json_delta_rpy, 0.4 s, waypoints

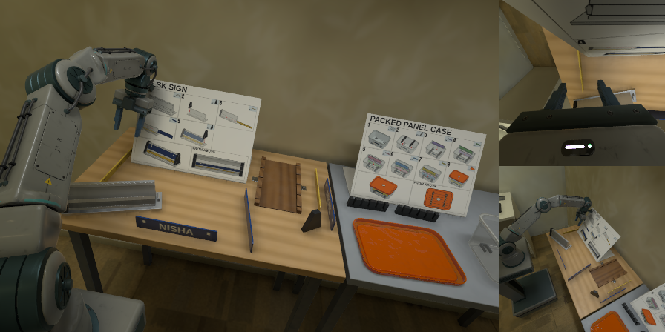R 676 137 986, -28 18 -94, -3 -98 -18, 60. Camera -141 -299 1496, 82 2 -57, 12 -98 14

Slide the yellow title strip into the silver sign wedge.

{"arm": {"position": {"x": -76.1, "y": 26.0, "z": -115.7}, "rotation": {"roll": 0.0, "pitch": 0.0, "yaw": -0.1}, "grip": 0.21}}
